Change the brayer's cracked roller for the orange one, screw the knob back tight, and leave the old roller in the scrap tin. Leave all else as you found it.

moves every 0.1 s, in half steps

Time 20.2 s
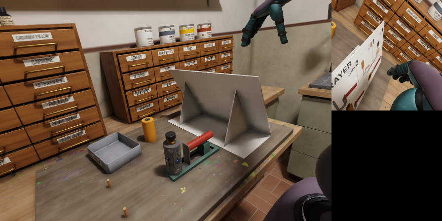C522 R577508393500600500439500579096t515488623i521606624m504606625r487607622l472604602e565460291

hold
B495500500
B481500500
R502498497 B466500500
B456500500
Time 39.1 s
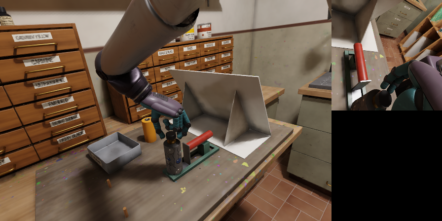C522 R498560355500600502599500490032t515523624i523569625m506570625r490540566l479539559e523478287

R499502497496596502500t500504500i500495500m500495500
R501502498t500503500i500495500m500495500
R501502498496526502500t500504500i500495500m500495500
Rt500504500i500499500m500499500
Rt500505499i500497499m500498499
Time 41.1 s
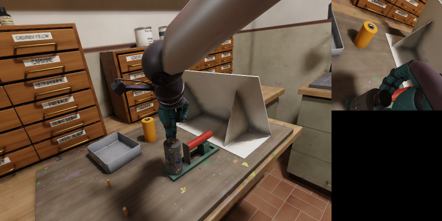C522 R498560355501600499497501600022t515527624i524564625m506564625r490542556l478541551e557462279

R501500496501392503500
R502502497501414503500
R502502497501426503500
R504502498502432501500e530498513
R503502499502434501500
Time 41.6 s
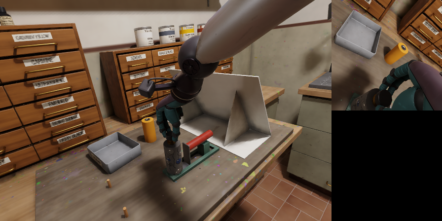C522 R498560354501600499444501583022t515527624i524564625m506564625r490543556l478542551e568461280

R504502501502436501500
R503502502501436503500e512500525
R502502501499438502500
R502502501499434502500
R501502498499420502500e502506552
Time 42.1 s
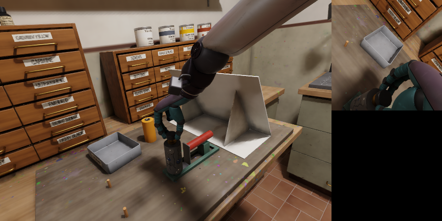C522 R498560355501600500414501552022t515527624i524564625m506564625r490543556l478542551e570461284

R501500498498406503500
R500500500498388503500
R500500500498370503500
R500502500498356503500
R503502499496348502500
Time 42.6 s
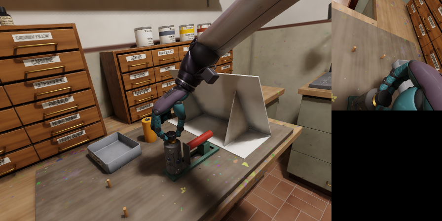C522 R498560354501600501401501485022t515527624i524564625m506563625r490543556l478542551e568464300

R503502499496346502500
R503500499497344501500
R503502499497344501500t502517495m500494498
R503502499498344499500
R503502499497348498500
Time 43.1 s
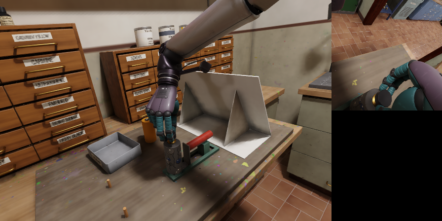C522 R498560354499600502473501404022t516527624i524564625m506563625r490543556l478542551e561474322

R503502499497356498500
R503502499497378498500t501509498i499495499m500497499
R503500499497410498500t500501500i500499500m500499500
R503502499498444499500t500498500i500502500m500502500
Rt499496500i500504500m500504500
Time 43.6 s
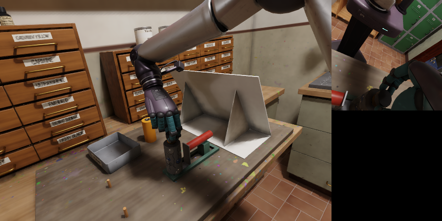C522 R498560354499600500539500408026t516525624i524566626m506565625r490543556l478542551e552482329

Rt499493500i500509500m500510500r500499502l500499501
Rt499493500i500509500m500509500r500498504l500499504
R503498499t499497500i500505500m500506500r500497505l500499503
Rr500499506l501499505
Rt500501500
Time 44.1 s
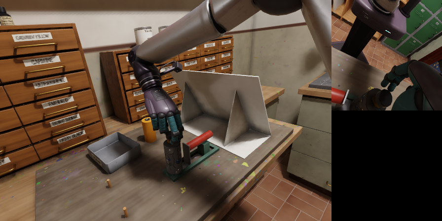C522 R498560355500600500542500409040t515519624i524574626m506574625r490541562l478540556e551482330

R503498499500512500500r500501503l500500503
R503496499500538500500r500500502l500500502
R503496499500572500500r500500502
R503496499500606500500e541468474
R504498501500632500500r500499501l501500501
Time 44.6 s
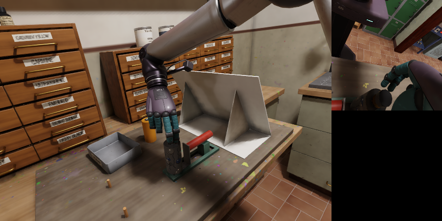C522 R498560354500600500505500400040t515519624i524574626m506574625r490541565l478540558e554480329

R503498499500646500500
R503498499500654500500l500499501
R503498499499656502500l500499501
R504498501499658502500
R504498501501658503500
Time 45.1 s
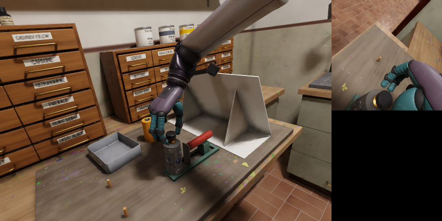C522 R498560354501600500418501443040t515519624i524574626m506574625r490540566l479539560e565469314

R504498501502658501500
R504498501502654501500
R504498501502644501500
R504498501502620501500
R504498501503596502500
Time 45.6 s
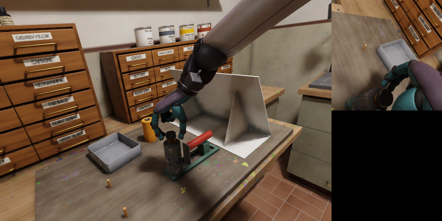C522 R498560354501600499406502534040t515519624i524574626m506574625r490540566l479539560e570462291

R503496499503580502500e501494443
R501496498503572502500
R499496497502568501500
R499496497502566501500
R500498500502564501500e488500478
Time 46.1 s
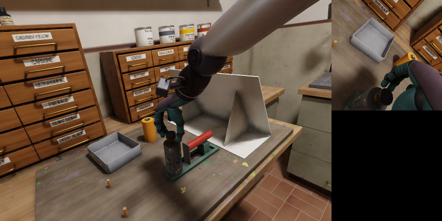C522 R498560354501600499432501573040t515519624i524574626m506574625r490540566l479539560e570461283

R500498500502562501500
R500498500502564501500
R502498501502576501500e465502484
R501496503502590501500
R501496503503604499500
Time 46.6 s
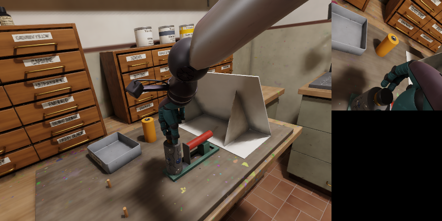C522 R498560354500600499474501597040t515519624i524574626m506574625r490540566l479539560e566461280

R501496503503624499500
R502496501503638499500
R502498501503650499500
R501498498501654498500
R502500497501656498500
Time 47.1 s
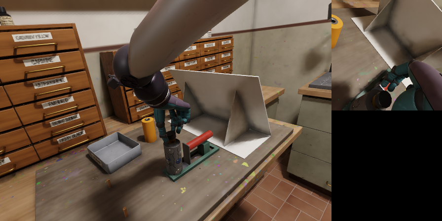C522 R498559355499600500562500578040t515519624i524574626m506574625r490540566l479539560e545466279

R501502496498656499500
R501502496498656499500
R501502496497654501500t500505500i500494500m500495500
R501502496497646501500
R501502498497630501500t500505500i500494500
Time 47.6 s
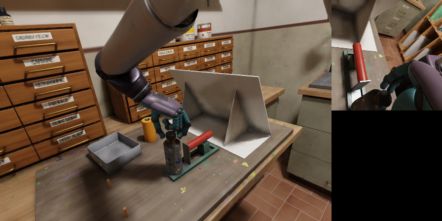C522 R498559355500600502600500497033t515523624i524570626m506571625r490540566l479539560e523479287

R501502498496592502500t500504500i500494500m500495500
R501502498496552502500t500504500i500494500
Rt500504500i500494500m500495500
Rt500499500i500499499m500495500
Rm500495500
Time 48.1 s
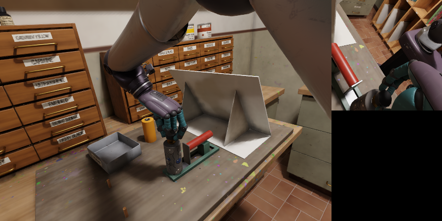C522 R498559355500600501591500458025t515525625i524564626m506565626r490540566l479539560e519483293

Rt500506499i499495499m500499499
R500500500499498502500t501514497i499492499m500497498r500501498l500501498
R503500499500484500500t502519495i498489498m499495497r500500497l501500497
R503500499500462500500t502519495i498488497m499493497r500500497l501501497
R503500499500424500500i498488496r500500497l501501497
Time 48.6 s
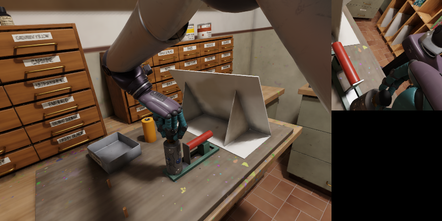C522 R498560355500600500595500468022t515527624i524564626m506564625r490540563l479540557e519483292

R503500499500388500500r500500497
R503500499500362500500r500500497l500500498
R503500499500350500500r500500497l500500498
R503500499500344500500
R501500498500342500500r500501497l500501498
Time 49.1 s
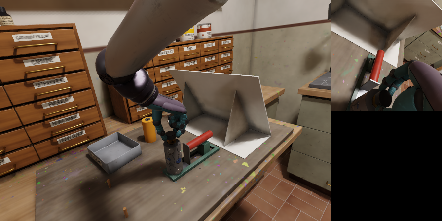C522 R498560355499600500583501555022t515527624i525563626m506563624r490540559l479540553e532472282

R501500498501342498500
R501500498501342498500
R501500496500344500500r499501499l500501498
R502500497500350500500
R502500494502370501500
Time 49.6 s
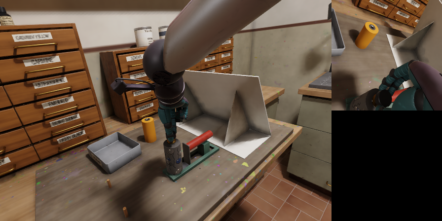C522 R498560355501600498496502600022t515527624i525563626m506564624r490542557l478542551e558462279

R502500497503396502500r500502499
R502500497502416504500
R502502497501426503500
R503502499501430503500e529498514
R503502499502434501500
